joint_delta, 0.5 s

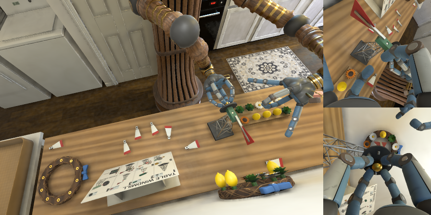R joints -13 105 -147 120 18 -111 -166, 662 84 1038, 100 6 -1, 5 -64 77, 31, tips 0 -25 179, 25 0 179, 0 26 179, -25 0 179. L joints 53 71 -69 86 111 -81 124, 760 202 1112, 4 -76 -64, 5 -64 77, 30, tips 0 24 163, 146 0 158, 0 -25 163, -146 0 157. Torso joints 333. Base. Camera 989 -268 1754, -47 2 -88, 20 98 -9

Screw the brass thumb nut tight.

R500499499498499502500477t500506498i493500498m500492498r508500498 L500500500500500500500499t500500500i500500501m500500500r500500500
